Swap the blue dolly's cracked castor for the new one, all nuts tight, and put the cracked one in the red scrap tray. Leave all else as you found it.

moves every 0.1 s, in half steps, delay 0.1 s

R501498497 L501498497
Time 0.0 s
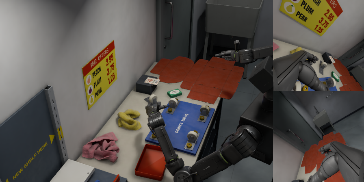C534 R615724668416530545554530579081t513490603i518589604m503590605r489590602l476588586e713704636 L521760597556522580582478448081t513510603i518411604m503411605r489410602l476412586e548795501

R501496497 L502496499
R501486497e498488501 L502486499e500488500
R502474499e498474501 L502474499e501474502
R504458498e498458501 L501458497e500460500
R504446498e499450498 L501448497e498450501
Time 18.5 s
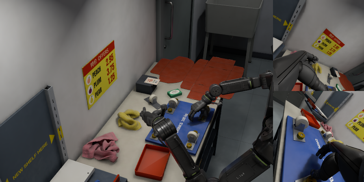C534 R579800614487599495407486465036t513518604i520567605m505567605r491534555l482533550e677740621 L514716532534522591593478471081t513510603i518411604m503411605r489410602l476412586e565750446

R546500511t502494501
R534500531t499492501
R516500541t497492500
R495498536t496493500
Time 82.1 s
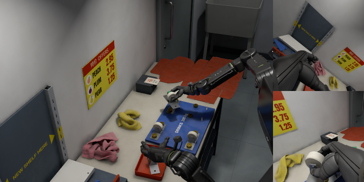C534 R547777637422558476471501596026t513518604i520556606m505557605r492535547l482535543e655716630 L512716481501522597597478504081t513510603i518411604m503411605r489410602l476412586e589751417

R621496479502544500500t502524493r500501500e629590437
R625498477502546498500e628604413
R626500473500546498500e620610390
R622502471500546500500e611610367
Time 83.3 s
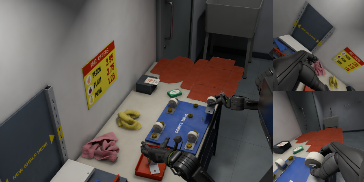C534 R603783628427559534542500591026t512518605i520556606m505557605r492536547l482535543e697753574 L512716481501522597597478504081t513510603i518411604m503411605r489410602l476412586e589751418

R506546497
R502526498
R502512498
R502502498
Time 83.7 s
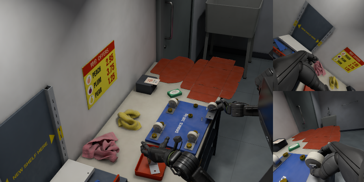C534 R603791627427559535543500590026t512518605i520556606m505557605r492536547l482535543e697755571 L512716481501522597597478504081t513510603i518411604m503411605r489410602l476412586e589751418

hold
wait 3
R502498502500502500500
hold
hold
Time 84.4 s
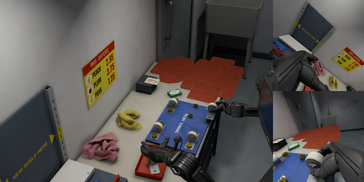C534 R603791628428560535544500590026t512518605i520556606m505557605r492536547l482535543e696755571 L512716481501522597597478504081t513510603i518411604m503411605r489410602l476412586e589751418

hold
R496500504e495500512
R487500509500500502500
R472502515502498504500
R462504520501498506500
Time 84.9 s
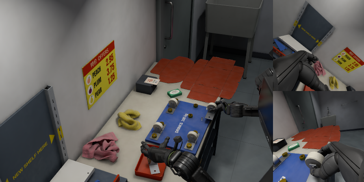C534 R602791629427559535544500590026t512518605i520556606m505557605r492536547l482535543e694756573 L512716481501522597597478504081t513510603i518411604m503411605r489410602l476412586e589750418

R459506522501498506500
R466506518499500506500e468520519
R479508512500500504500e478512514
R489510505
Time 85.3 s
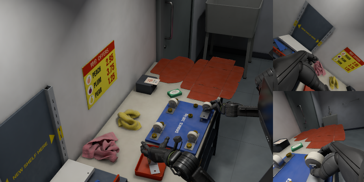C534 R595793632425557535543502590026t512518605i520556606m505557605r492536547l482535543e689760575 L512716481501522597597478504081t513510603i518411604m503411605r489410602l476412586e589751418

R498512502
R500512500
R502510500
R502506498
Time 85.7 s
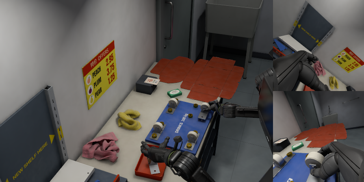C534 R594795633425556535543502590026t512518605i520556606m505557605r492536547l482535543e688760575 L512716481501522597597478504081t513510603i518411604m503411605r489410602l476412586e589751418

R502502498
hold
hold
R502502500
R502508500
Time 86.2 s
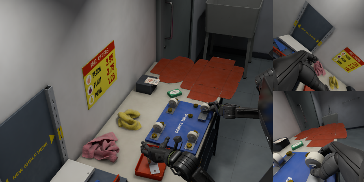C534 R594796633425556535543502590026t512518605i520556606m505557605r492536547l482535543e687761575 L512716481501522597597478504081t513510603i518411604m503411605r489410602l476412586e589750418

R502514498
R502518498
R504516498
R504510498
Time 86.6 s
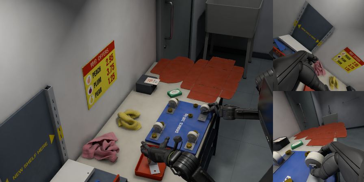C534 R594799633425556535543502590026t512518605i520556606m505557605r492536547l482535543e687762574 L512716481501522597597478504081t513510603i518411604m503411605r489410602l476412586e589751418

R502504498
hold
hold
R502500500500500502500t503519495i499490497m500492497
Rt501507499i500497499m500497499
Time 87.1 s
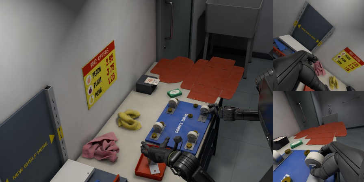C534 R594800633425556535543502590026t512518605i520556606m505557605r492536547l482535543e687762573 L512716481501522597597478504081t513510603i518411604m503411605r489410602l476412586e589750418

Rt500499500i500501500m500501500
R502498500t500499500i500501500m500501500
R506490499t500499500i500502500m500502500e507494507
R511480495t500498500i500502500m500502500e513488507
R511474495t500496500i500506500m500505500r500499501l500500501
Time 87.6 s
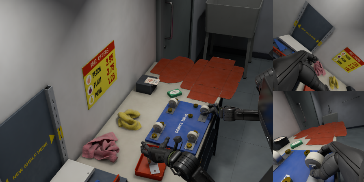C534 R594799633424556535543502590031t512515605i520559606m505559605r492536547l482535543e688761574 L512716481501522597597478504081t513510603i518411604m503411605r489410602l476412586e589751418

R508470497500500498500t500492500i500511500m500510500l501498502
R504458500500496496500m500509500r500498505l501498504
R502448504501492490500t501497500r500499504l500499503
R497446508502486484500e514468556
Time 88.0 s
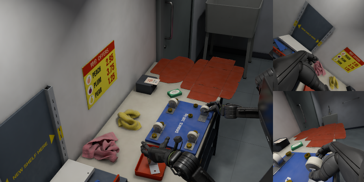C534 R595793632425557534542501591048t512508605i520569606m505569605r492534550l482533546e690758576 L512716481501522597597478504081t513510603i518411604m503411605r489410602l476412586e589750418

R493450513501480476500r500500502l500500501
R488464521501476470500l500500501
R483478526499472468500r500500502l500500501
R480488532500472466500l500500501
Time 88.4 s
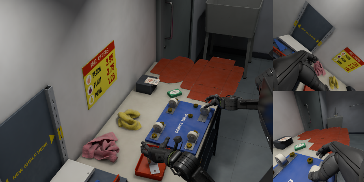C534 R593785635432569524528495596048t513509605i520570606m505570605r492534553l482533548e691751590 L512716481501522597597478504081t513510603i518411604m503411605r489410602l476412586e589751418

R480494534500470464500r500500502l501500503e480442590
R480494534502470464500e474438588
R480496534502470464500e471436583
R478496532502470464500e466446571
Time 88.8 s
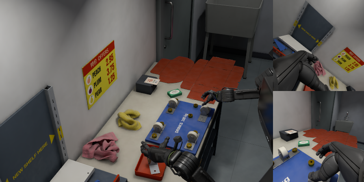C534 R590785640443581514511491599048t513509605i520570606m505570605r492534555l482533550e687741605 L512716481501522597597478504081t513510603i518411604m503411605r489410602l476412586e589750418

R478496532502470464500e464462556
R478494532500472464500e463472546
R478494534500472464500e462480538
R478494532500470464500
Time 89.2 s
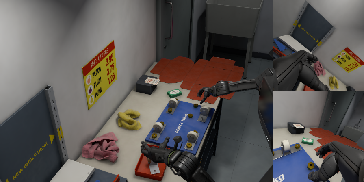C534 R587785646460592506491490599048t513509605i520570606m505570605r492534555l482533550e680735614 L512716481501522597597478504081t513510603i518411604m503411605r489410602l476412586e589751418

R478496532502470466500
R481502526502470466500e456470537
R486508523502472466500e456476532
R491514513502474466500e455476529
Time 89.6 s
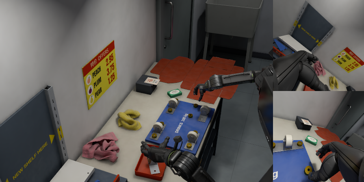C534 R583786651483598501469494595048t513509605i520570606m505570605r492534555l482533550e673729621 L512716481501522597597478504081t513510603i518411604m503411605r489410602l476412586e589751418

R493518507501476470500
R498518502501480476500
R500512500500486484500
R500506500
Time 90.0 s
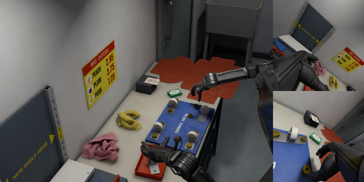C534 R583789653498600500457499590048t513509605i520570606m505570605r492534555l482533550e667725625 L512716481501522597597478504081t513510603i518411604m503411605r489410602l476412586e589751418

hold
hold
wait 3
R502498496
R503498494
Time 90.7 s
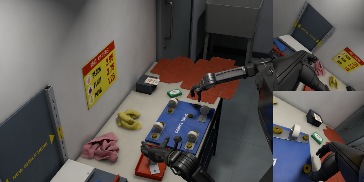C534 R583790653500600500456500590048t513509605i520570606m505570605r492534555l482533550e666725625 L512716481501522597597478504081t513510603i518411604m503411605r489410602l476412586e589751418

hold
hold
hold
R502502498500494500500t500502500i500498500m500497500
R502506498500486500500t500504500i500496500m500495500
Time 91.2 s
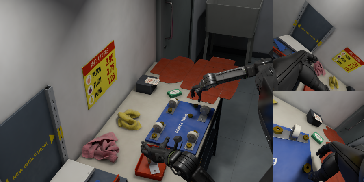C534 R583790652500600500456500590048t513509605i520570606m505569605r492534555l482533550e667725625 L512716481501522597597478504081t513510603i518411604m503411605r489410602l476412586e589751418

R502514498500476500500i500496500m500495500
R502522496502468500500t500504500i500496500e511504495
R502530496502464500500t500505499i500497499m500497499l500500499e511514491
R502534496500466500500t500501500i500499500m500499500e507514493
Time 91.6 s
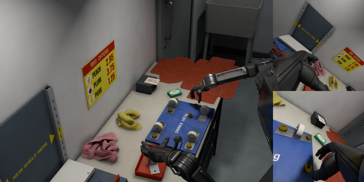C534 R583793652500600500443500582039t513513605i520565606m505564605r492534555l482533550e668725624 L512716481501522597597478504081t513510603i518411604m503411605r489410602l476412586e589751418

R502540496500474500500t500501500m500501500e498512496
R502544498500484500500t500499500m500501500e492510499
R502538498l500500501
R502526498
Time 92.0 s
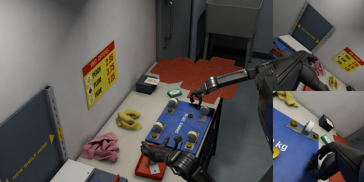C534 R583801652500600500432500573037t513514605i520564606m505564605r492534555l482533550e668727624 L512716481501522597597478504081t513510603i518411604m503411605r489410602l476412586e589751418

hold
hold
hold
hold
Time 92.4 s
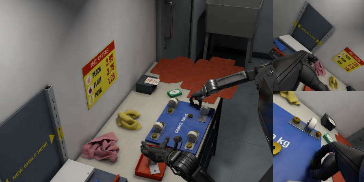C534 R583803652500600500431500573037t513514605i520564606m505564605r492534555l482533550e667728624 L512716481501522597597478504081t513510603i518411604m503411605r489410602l476412586e589751418

Rt500505500i500494500m500496500
R502500500500502500500
Rt500505500i500494500m500496501
R502500500500500500500t500504500i500494500m500496501
Rt500504500i500494500m500495500
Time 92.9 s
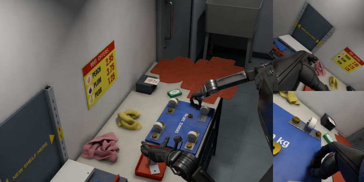C534 R583803652500600500432500573027t513519605i520558606m505560606r492534555l482533550e667728624 L512716481501522597597478504081t513510603i518411604m503411605r489410602l476412586e589751418

R502498498500498500500t500504500i500493500m500494500
Rt500499500i500499500m500494500
Ri499499499m500494500
Rt500505499i499495499m500498499
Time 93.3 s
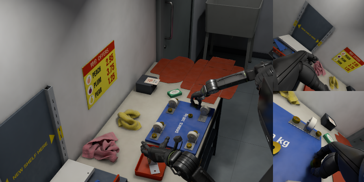C534 R583803652500600500431500573023t513519605i520554606m505554606r492534555l482533550e667728624 L512716481501522597597478504081t513510603i518411604m503411605r489410602l476412586e589751418

Rt501512497i499492498m500498498r500500499l500500499
R502494498500496500500t501515497m500498498r500500497l500500498
R502488498500492500500t501513497i499493498m500497498l501500498
R502478496500486502500l501500498
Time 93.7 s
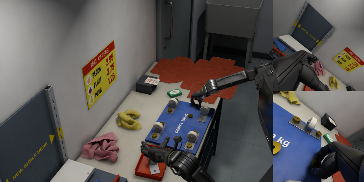C534 R583803652501600500430500572020t512520604i520553606m505553605r492534553l482533549e667727624 L512716481501522597597478504081t513510603i518411604m503411605r489410602l476412586e589751418

R507472495500482502500i499492498m500496499r500500498l501500498e514482501
R517468492500478500500r499500498l500500498e529488493
R529468489500476500500t502512497i498491497m499495498r499500498l500500498e540494486
R544470485500474500500t503513497r500500498l500500498e555496478
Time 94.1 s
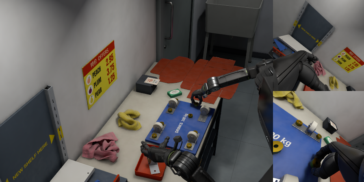C534 R584799651500600500423500564020t512521604i521553606m506554605r492534551l483533547e672725623 L512716481501522597597478504081t513510603i518411604m503411605r489410602l476412586e589751418

R552476481500472500500r500501498e561496472
R556482480500472500500t503515496i499490497r500501498l500500498e558498470
R552490481500474500500t502516496m500495498e551496471
R542494484500480500500r500501499l500501499e537498478
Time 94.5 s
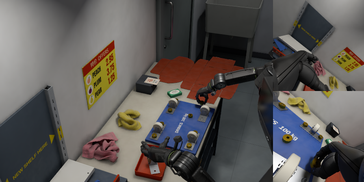C534 R593795648500600500413500550020t513521604i521553606m505553605r492535548l482533544e682724618 L512716481501522597597478504081t513510603i518411604m503411605r489410602l476412586e589751418

R529496489500486500500r500501499l500501499e526500483
R517498494500492500500
hold
hold
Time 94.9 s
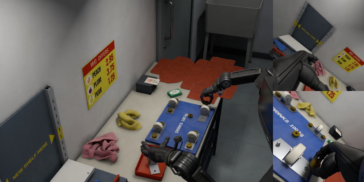C534 R598794647500600500410500543019t512521604i521553606m505553605r492536547l482534543e686724616 L512716481501522597597478504081t513510603i518411604m503411605r489410602l476412586e589750418

hold
R502500496
R503502494t503515496i497489496r500501499l500501499e503516492
R505508490e505524487
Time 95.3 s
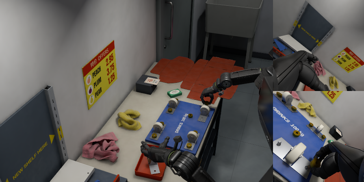C534 R598795647500600500410500543020t512521604i520553606m505553605r492536547l482535543e686725615 L512716481501522597597478504081t513510603i518411604m503411605r489410602l476412586e589750418

R505510490e506530483
R505512490e504526484
R503512494e502528484
R502512496e500526486
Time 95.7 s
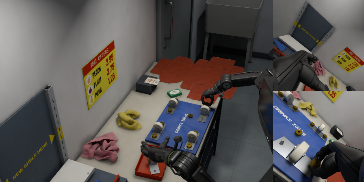C534 R599797645500600500410500543020t513521604i520553606m505553605r492536546l482535542e687730613 L512716481501522597597478504081t513510603i518411604m503411605r489410602l476412586e589750418

R502510498e499524488
R502508498e499522488
R502506498e499520488
Rm500496499e499514492
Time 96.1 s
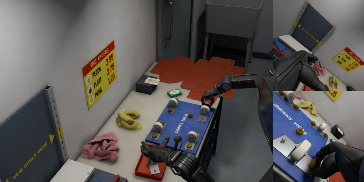C534 R599799645500600500410500543020t513521604i520553606m505553605r492536546l482535542e687734610 L512716481501522597597478504081t513510603i518411604m503411605r489410602l476412586e589751418

hold
hold
hold
R500500498e498508496
R500504498e497516492
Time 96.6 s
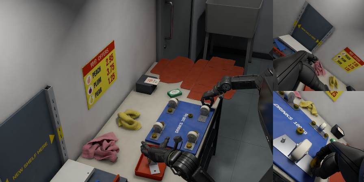C534 R599799645500600500410500543020t513521604i520553606m505553605r492536546l482535542e687735610 L512716481501522597597478504081t513510603i518411604m503411605r489410602l476412586e589751418

R502508498e497522488
R502508498500504500500e498528482
R502506498500530500500e496552461
R502502498500558500500
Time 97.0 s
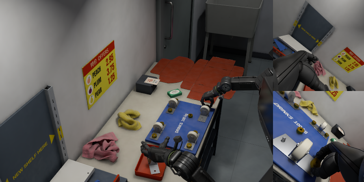C534 R599801645500600500412500547020t513521604i520553606m505553605r492536546l482535542e686740606 L512716481501522597597478504081t513510603i518411604m503411605r489410602l476412586e589751418

R500498498502580500500
R500498498502584500500
R500498498502562500500
hold
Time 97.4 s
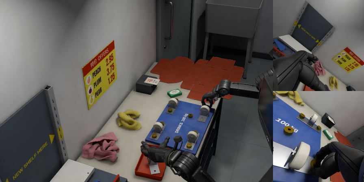C534 R599801645500600500438500578020t512521604i520553606m505553605r492536546l482535542e681755595 L512716481501522597597478504081t513510603i518411604m503411605r489410602l476412586e589750418

R500498498500512500500
hold
hold
Rt503512498i499491498m500497499
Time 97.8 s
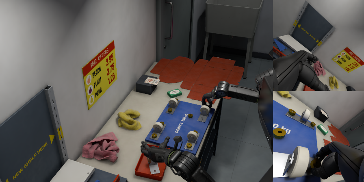C534 R599801645500600500445500584020t511521604i520553606m505553605r492536546l482535542e680756594 L512716481501522597597478504081t513510603i518411604m503411605r489410602l476412586e589750418

R498498500502500500500t501504499i500497499m500499499
R481496504508500505500t500499500i500501500m500501500
R463494510513498509500t500499500i500502500
R458492520517498512500t501500500i500503500m500503500
R467492531519498512500t502504499i500503500m500503500
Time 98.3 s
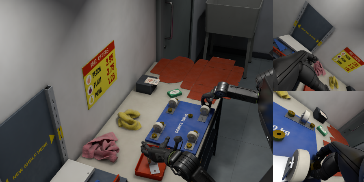C534 R595800646497600504445495583030t511511605i520554606m505554605r492536546l482535542e677758594 L512716481501522597597478504081t513510603i518411604m503411605r489410602l476412586e589750418

R482496540513500509500t500503499i500507500m500508500r500499501l500500501
R497498544t497498499i500512500m500512500r500497503l500499503
R514500538t497495499r500499504l501497504
R527500527t496494500r500499503l500499503
